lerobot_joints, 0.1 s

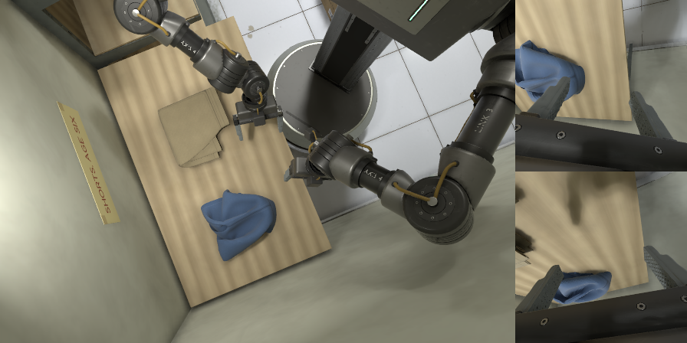R joints 67 29 -116 115 -27 -47 104, 425 -87 95, 36 36 -86, -70 71 1, 110. L joints 93 7 -129 109 -52 -25 -141, 481 90 156, 28 -5 -96, -49 85 -19, 81. Torso joints 889. Base. Camera 597 12 1226, -6 -4 -100, -54 84 0
{"right_j1.pos": 67.5, "right_j2.pos": 29.4, "right_j3.pos": -115.8, "right_j4.pos": 115.4, "right_j5.pos": -27.4, "right_j6.pos": -46.7, "right_j7.pos": 104.1, "right_grip.pos": 100, "left_j1.pos": 93.2, "left_j2.pos": 7.4, "left_j3.pos": -128.5, "left_j4.pos": 109.1, "left_j5.pos": -51.6, "left_j6.pos": -25.1, "left_j7.pos": -141.3, "left_grip.pos": 74, "t1.pos": 889.3, "forward.pos": 0.0, "left.pos": 0.0, "turn_left.pos": 0.0}

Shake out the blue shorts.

{"right_j1.pos": 67.3, "right_j2.pos": 29.4, "right_j3.pos": -115.8, "right_j4.pos": 115.2, "right_j5.pos": -27.1, "right_j6.pos": -46.7, "right_j7.pos": 103.7, "right_grip.pos": 100, "left_j1.pos": 88.4, "left_j2.pos": 6.4, "left_j3.pos": -127.7, "left_j4.pos": 102.1, "left_j5.pos": -51.2, "left_j6.pos": -30.3, "left_j7.pos": -137.8, "left_grip.pos": 69, "t1.pos": 891.1, "forward.pos": 0.1, "left.pos": 0.0, "turn_left.pos": 0.0}
